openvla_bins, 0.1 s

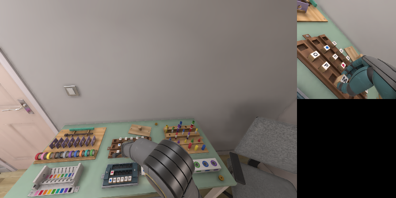R -119 344 667, 0 85 53, -7 -53 84, 17, tips 13 25 104, 18 54 105, 3 54 105. Base. Camera 723, 0 -85 -53

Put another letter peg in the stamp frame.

118 136 115 128 128 128 7 128 128 128 128 128 128 128 128 128 128 128 128
